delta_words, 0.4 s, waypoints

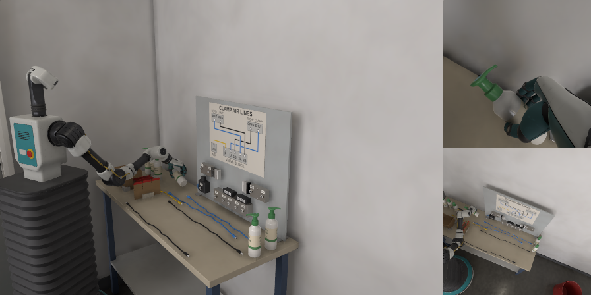R -277 730 2099, 6 98 16, 82 -14 56, 43, tips 16 16 124, 21 75 126, 4 75 125, -13 74 122, -28 71 109. Base. Camera 809, 0 26 97, 100 0 0

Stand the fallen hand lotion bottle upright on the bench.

R left 12 up 24 away 9 tipaway 14 ccw 2 tipleft 11 close 15t500532491i499482496m500491498r501495499l500501500 B500500500
